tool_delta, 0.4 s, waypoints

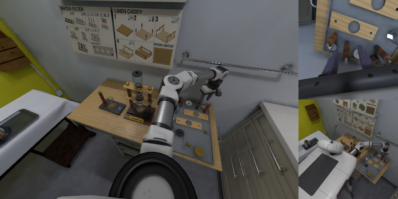R 412 542 506, 0 100 -2, -98 -1 -20, 43. Base. Head 4 47. Camera 673, 0 73 68, 100 0 0

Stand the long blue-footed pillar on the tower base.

R467486534501499500500 B500500500 E500500
